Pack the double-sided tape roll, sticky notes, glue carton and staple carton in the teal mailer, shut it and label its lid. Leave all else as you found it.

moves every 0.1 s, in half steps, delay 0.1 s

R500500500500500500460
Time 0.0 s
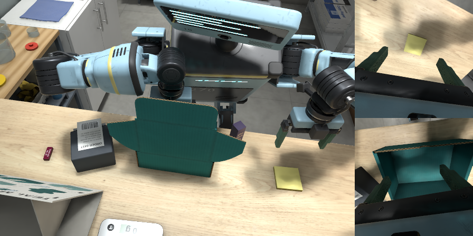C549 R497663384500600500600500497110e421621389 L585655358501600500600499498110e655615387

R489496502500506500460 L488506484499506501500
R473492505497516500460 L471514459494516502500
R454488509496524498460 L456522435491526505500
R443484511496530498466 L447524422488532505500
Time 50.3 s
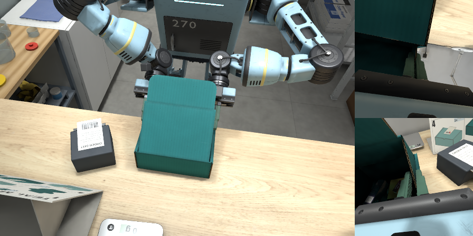C549 R478665387485535407401499515019e429594441 L527663379484541410598499482002e613631417

hold
hold
R503494516
R507484544
R508478560e505486503
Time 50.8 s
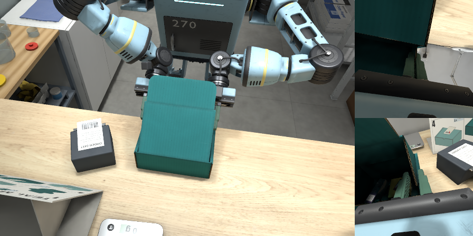C549 R478664388485535407401499515020e429594441 L527664379484541410598499482002e613631417

R508476560
R505482541504500496500
R497492518512500487500
R490498504520502480500
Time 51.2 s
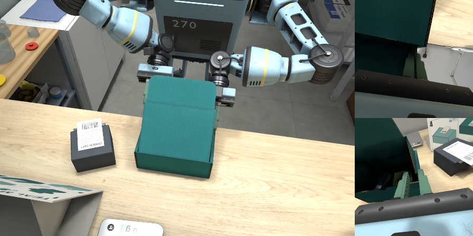C549 R480660400486538408401501515020e428591443 L527664379484541410598499482002e613631417

R487498501524502476500
R489496502526502472500e445482543
R489496502527502470500
R489496502527502470500
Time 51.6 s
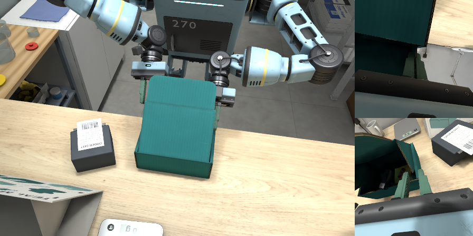C549 R478659400492553415403515518020e417588450 L527664379484541410598499482002e613631417

R489496502527502470500
R490496504527502473500
R490496504527502473500e462492542
R491494502526502472500e468494539
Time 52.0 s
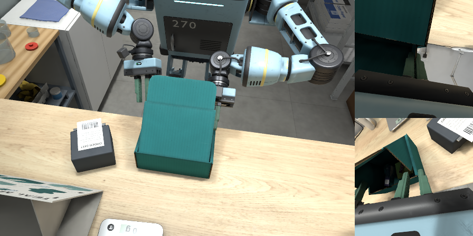C549 R475659401504569428408531525020e406588460 L527664379484541410598499482002e613631417

R491494502527502470500e471498537
R493494504527502470500e470504535
R493492504524502470500e473506532
R493494504524502470500e477506528
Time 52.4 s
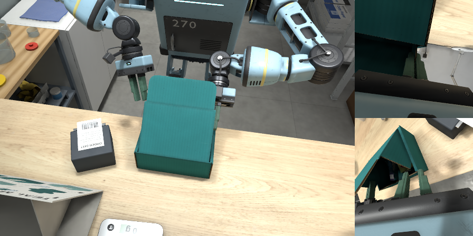C549 R474657402519580443417544534020e400587468 L527663379484541410598499482002e613631417

R493488501523502469500e476514527
R496488501523500469500e477520523
R496488501522500467520
R497486503520500466500
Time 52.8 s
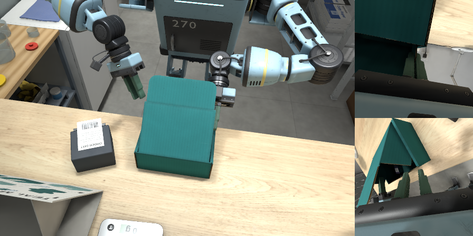C549 R472655402539582458430556544020e395590473 L527664379484541410598499482002e613631417

R499484501520500466500
R500484500519500464500
R500482500516500464500
R499480499513500464500
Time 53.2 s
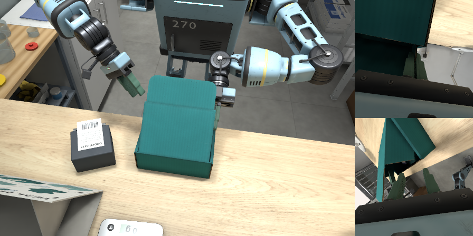C549 R472652402557576468444564552040e390598476 L527664379484541410598499482002e613631417

R501478499513498464500
R504478496512498462500
R506478495509500462500
R504478496508500461500
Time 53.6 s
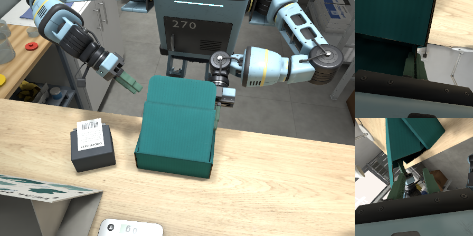C549 R473646402578558476464572560040e388606478 L527664379484541410598499482002e613631417

R504474496507500459500
R505474493505500461500
R505474493505500461500
R505474493505502461500
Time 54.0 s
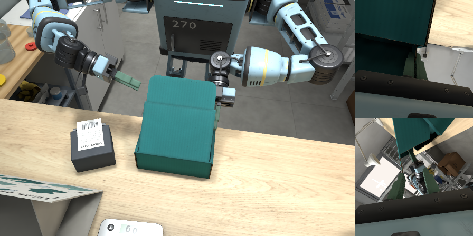C549 R474641400591535478486576563040e386615479 L527664379484541410598499482002e613631417

R503474495505502461500
R503476495506500465500
R503480495505500472500e504522496
R502488496503500482500e503512497
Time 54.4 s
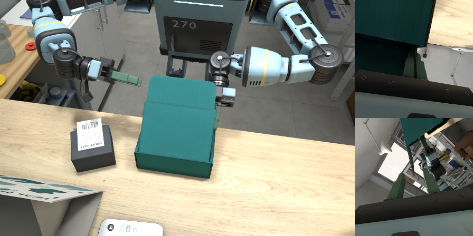C549 R474636399597510478507574567040e387623480 L527664379484541410598499482002e613631417

R499494499501500492500
hold
hold
R504502499500500500488
